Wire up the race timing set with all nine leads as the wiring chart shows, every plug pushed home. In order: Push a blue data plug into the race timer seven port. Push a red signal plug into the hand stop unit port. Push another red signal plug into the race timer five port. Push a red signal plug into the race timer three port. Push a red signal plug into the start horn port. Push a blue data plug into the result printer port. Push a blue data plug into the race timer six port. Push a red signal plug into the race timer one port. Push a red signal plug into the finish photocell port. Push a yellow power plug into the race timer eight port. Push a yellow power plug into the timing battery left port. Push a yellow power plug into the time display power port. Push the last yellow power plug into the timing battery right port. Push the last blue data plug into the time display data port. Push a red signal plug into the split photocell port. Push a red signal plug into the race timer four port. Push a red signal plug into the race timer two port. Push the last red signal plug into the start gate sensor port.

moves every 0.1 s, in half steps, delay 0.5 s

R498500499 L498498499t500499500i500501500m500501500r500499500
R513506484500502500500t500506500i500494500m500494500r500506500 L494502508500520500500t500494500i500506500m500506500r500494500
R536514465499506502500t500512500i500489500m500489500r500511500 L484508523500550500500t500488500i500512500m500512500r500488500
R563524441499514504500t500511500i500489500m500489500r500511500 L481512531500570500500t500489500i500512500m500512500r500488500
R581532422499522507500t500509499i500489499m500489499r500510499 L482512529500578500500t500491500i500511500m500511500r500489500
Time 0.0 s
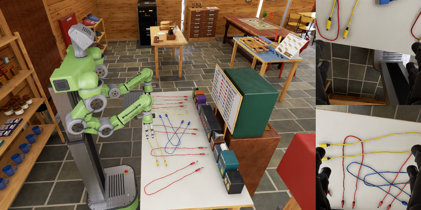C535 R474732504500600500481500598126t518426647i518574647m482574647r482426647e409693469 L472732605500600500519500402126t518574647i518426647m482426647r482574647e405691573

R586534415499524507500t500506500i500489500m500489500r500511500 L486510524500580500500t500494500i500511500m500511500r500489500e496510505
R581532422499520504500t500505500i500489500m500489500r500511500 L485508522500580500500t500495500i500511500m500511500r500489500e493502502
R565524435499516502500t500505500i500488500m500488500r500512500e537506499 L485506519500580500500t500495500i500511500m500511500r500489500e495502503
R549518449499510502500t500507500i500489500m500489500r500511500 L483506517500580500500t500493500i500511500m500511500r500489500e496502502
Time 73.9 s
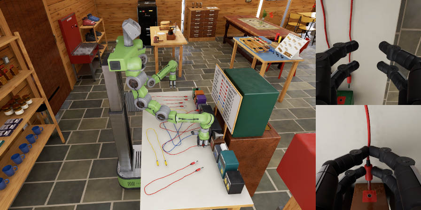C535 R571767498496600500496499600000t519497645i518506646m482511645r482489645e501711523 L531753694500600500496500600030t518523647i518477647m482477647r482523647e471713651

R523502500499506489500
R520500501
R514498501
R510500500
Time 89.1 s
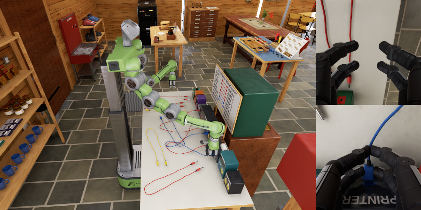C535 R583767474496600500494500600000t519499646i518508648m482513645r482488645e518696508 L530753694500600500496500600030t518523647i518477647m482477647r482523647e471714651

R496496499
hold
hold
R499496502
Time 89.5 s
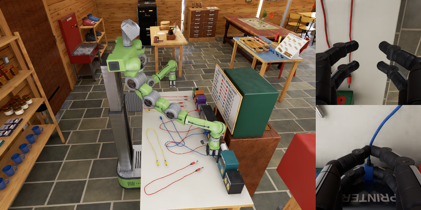C535 R583767474496600500494500600000t519499646i518508648m482513645r482488646e518696508 L530753694500600500496500600030t518523647i518477647m482477647r482523647e471714651

Rt499536470i500449452m500453463r500548461
Rt499525481i500460468m500463475r500538474
R497496500t499500495i500488490m500487494r500513493
Rt500480500i500512498m500507501r500492500
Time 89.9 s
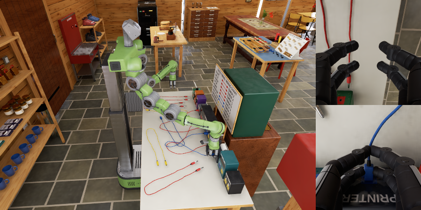C535 R583767474497600499494500600000t519499646i518508648m482513645r482488646e516699509 L530753695500600500496500600030t518523647i518477647m482477647r482523647e471714651

Rt500478501i500517500m500510501r500488501
Rt500483502i500520502m500511501r500488501
Ri500510501r500492501
Rt500499500m500502500r500498500
Ri500499500
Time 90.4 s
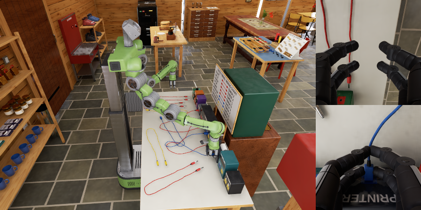C535 R583767474497600500494500600000t518496645i518507646m482514646r482487646e515699509 L530753694500600500496500600030t518523647i518477647m482477647r482523647e471714651

Rr500501500
Rm500499500
R497496500
R497494500
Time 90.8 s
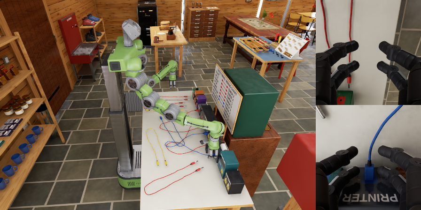C535 R583767474497600499494500600031t518477647i518524646m482524646r482476646e515699509 L530753694500600500496500600030t518523647i518477647m482477647r482523647e471714651

R497492500
R495486503
R488468508
R478454521500498500500
R459458554500490500500
R440470590502480501500
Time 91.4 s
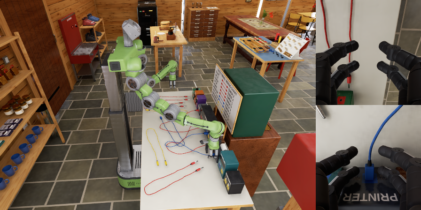C535 R583766474497600500494500600031t518477646i518523646m482523646r482477646e515699509 L530753694500600500496500600030t518523647i518477647m482477647r482523647e471714651

R433484613502468501500
R433494621502460501500
R435502622500452503500
R435504622500446503500
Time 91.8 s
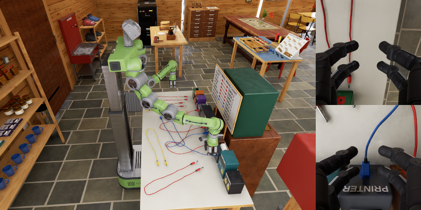C535 R580760477498600499493501600031t518477646i518523646m482523646r482477646e513700511 L530753694500600500496500600030t518523647i518477647m482477647r482523647e471714651

R438504622502440501500
R442504623502436501500
R445502623502434501500
R445502620502434501500
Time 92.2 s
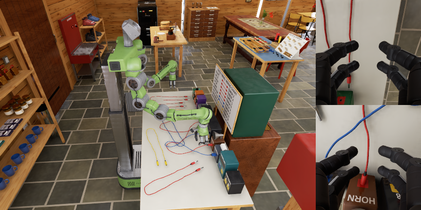C535 R567757500499600499470501595031t518477646i518523646m482523646r482477646e498709524 L530753695500600500496500600030t518523647i518477647m482477647r482523647e471714651

R440504616502434501500
R434504614502434501500
R430504613502434501500
R427504613503434503500
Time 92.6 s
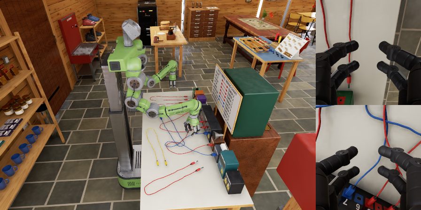C535 R555757525499600497433501574031t518477646i518523646m482523646r482477646e483713535 L530753695500600500496500600030t518523647i518477647m482477647r482523647e471714651

R424502613503436503500
R426504615502440501500
R428504614502448501500
R430506613502454501500
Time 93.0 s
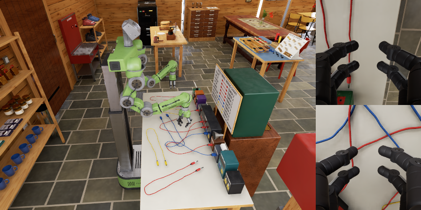C535 R543758549501600497407502536031t518477646i518523646m482523646r482477646e470714540 L530753695500600500496500600030t518523647i518477647m482477647r482523647e471714651

R438512602502462501500
R448520587502472501500
R465532556503482503500
R481538531
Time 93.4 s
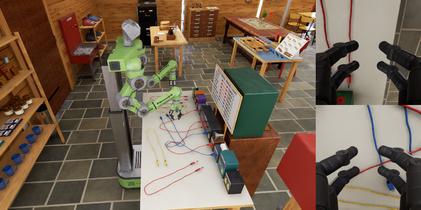C535 R528758573501600497400501493031t518477646i518523646m482523646r482477646e461714541 L530753695500600500496500600030t518523647i518477647m482477647r482523647e471714651

R491526511
R496510502
R498500499501498498500
hold
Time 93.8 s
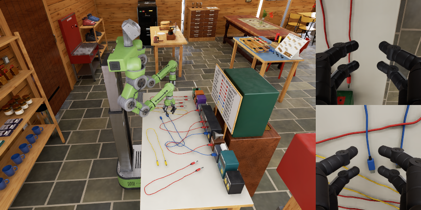C535 R517761593501600497405500469031t518477646i518523646m482523646r482477646e461715543 L530753695500600500496500600030t518523647i518477647m482477647r482523647e471714651

hold
R498520499499488502500t500502500i500498500m500498500r500502500
R498538499499478502500t500505500i500495500m500496500r500505500
R498542499m500496500
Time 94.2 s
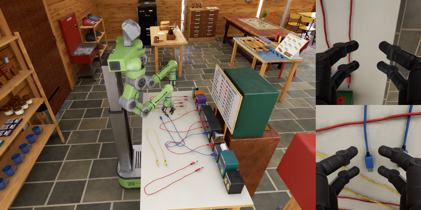C535 R515766595501600498406500467031t518477646i518523646m482523646r482477646e461718543 L530753695500600500496500600030t518523647i518477647m482477647r482523647e471714651

R498532499502494501500t500505500i500495500m500496500r500505500
R498520499t500505500i500495500m500496500r500505500
R497512497501500498500t500505500i500495500m500496500r500505500
R497506497t500505500i500495500m500496500r500505500
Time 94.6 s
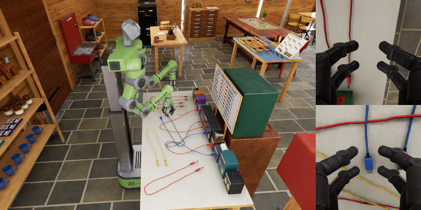C535 R515769595501600498408500461029t518478646i518522646m482522646r482478646e461718543 L530753695500600500496500600030t518523647i518477647m482477647r482523647e471714651

Rt500505500i500495500m500496500r500505500
R498500499t500505500i500495500m500495500r500502500
Rt500505500i500495500m500501500r500499500
Rt500505500i500495500m500501500r500499500
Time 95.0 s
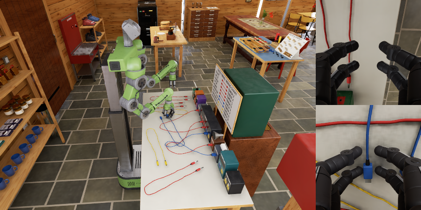C535 R515775595500600498410499457016t518484646i518516646m482518646r482483646e460721543 L530753695500600500496500600030t518523647i518477647m482477647r482523647e471714651

Rt500505500i500495500
Rt500505500i500495500
Rt500505500i500494500
Rt500506499i500493499
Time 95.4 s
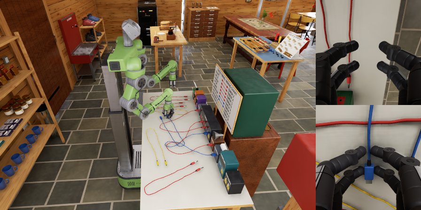C535 R515775595501600499410500457003t518491646i518510647m482515647r482486647e460721542 L530753695500600500496500600030t518523647i518477647m482477647r482523647e471714651

Rt500509495i500487494m500489496r500511496
Rt500525485i500466478m500467483r500533482
Rt500537472i500452458m500453465r500547465
Rt500539469i500449452m500450460r500549459
hold
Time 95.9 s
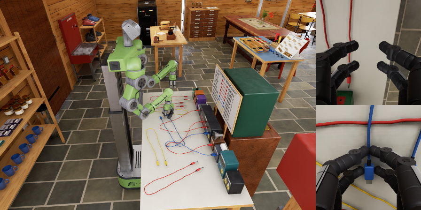C535 R515775595501600498410500457000t518494648i518508648m482516647r482485647e460721543 L530753695500600500496500600030t518523647i518477647m482477647r482523647e471714651

Ri500450453
hold
hold
hold
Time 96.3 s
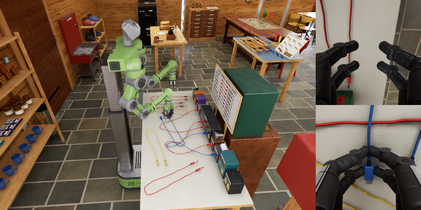C535 R515775595501600498410500457000t518497647i518506647m482513646r482488646e460721543 L530753695500600500496500600030t518523647i518477647m482477647r482523647e471714651

hold
R498500496
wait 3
R498496499
R498488499
R500462497500502500500
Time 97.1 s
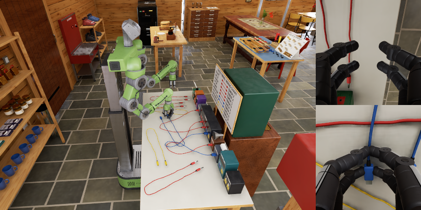C535 R515775595501600498410500457000t518497646i518506647m482513645r482488646e460721542 L530753695500600500496500600030t518523647i518477647m482477647r482523647e471714651

R502436491500508500500
R513426464500526500500
R525432438500546500500
R534458422500560500500
R538484418499564502500
R540498422499564502500
